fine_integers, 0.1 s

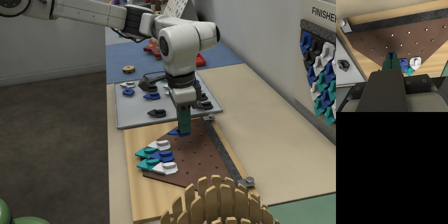R 759 -227 879, 0 0 -100, 3 -100 0, 6. Base. Camera 627 -957 1334, 11 87 -48, 98 -18 -10
75870,-22663,87910,-31403,-393,30,644,0,0,0

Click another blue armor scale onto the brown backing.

74767,-28927,87361,-31492,-120,38,0,1,-1,-1
